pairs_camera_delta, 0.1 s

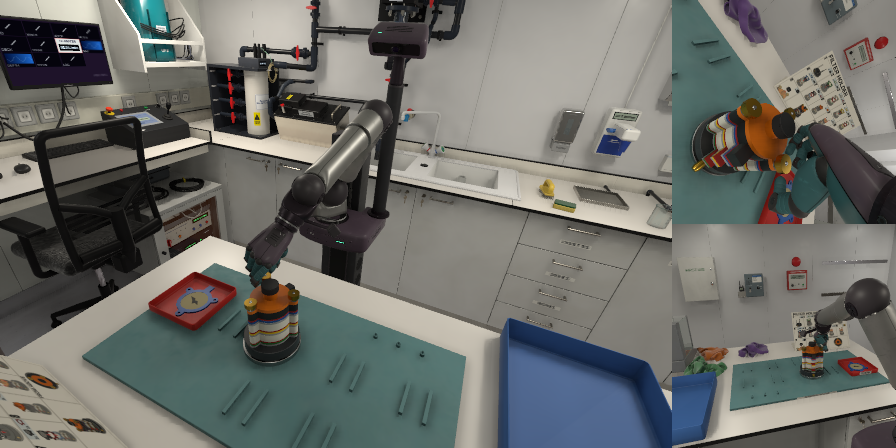R -174 130 779, -37 74 56, -41 41 -81, 20, tips 17 22 107, 17 71 107, 6 43 75, -10 40 66, -21 39 59. Base. Camera 661, 6 -88 -47

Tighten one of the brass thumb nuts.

position x=+0 y=+2 z=+1 rotation rx=-0.1 ry=+0.0 rz=+0.0 grip=+1 thumb thumb_x=+0 thumb_y=+0 thumb_z=+0 index index_x=+0 index_y=+0 index_z=+0 middle middle_x=+0 middle_y=+0 middle_z=+0 ring ring_x=+0 ring_y=+0 ring_z=+0 little little_x=+0 little_y=+0 little_z=+0
